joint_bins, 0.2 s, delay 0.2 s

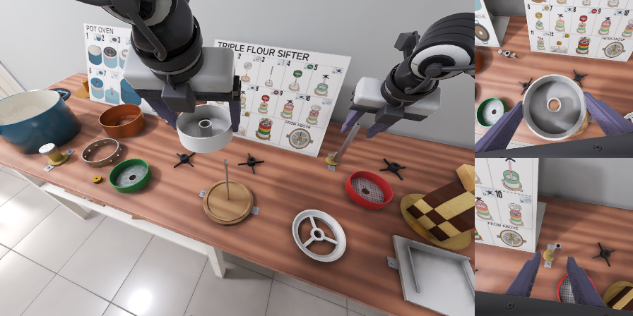R joints 124 51 -123 108 -98 69 -107, 550 -298 968, 43 -13 -89, -29 -96 0, 50. L joints 132 29 -107 117 -82 75 -97, 453 81 1054, 45 -1 -89, -3 -100 0, 111. Torso joints 321. Base. Camera 149 3 1288, 67 3 -74, 4 -100 0

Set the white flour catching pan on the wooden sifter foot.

129 128 128 128 129 129 128 100 129 120 125 132 126 122 139 211 127 128 128 128
